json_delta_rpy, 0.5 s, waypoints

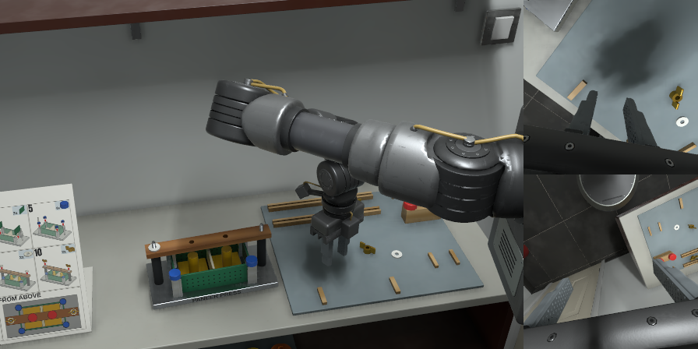R 382 -62 451, 0 0 -100, 0 100 0, 110. L 359 396 79, 0 1 -100, 68 -74 -1, 37. Base. Camera -712 527 1066, 81 2 -59, 1 -100 -1

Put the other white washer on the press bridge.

{"right": {"position": {"x": -0.2, "y": -0.2, "z": -0.3}}, "left": {"position": {"x": 73.2, "y": -143.7, "z": -40.8}, "rotation": {"roll": -0.1, "pitch": -0.3, "yaw": -0.7}}}
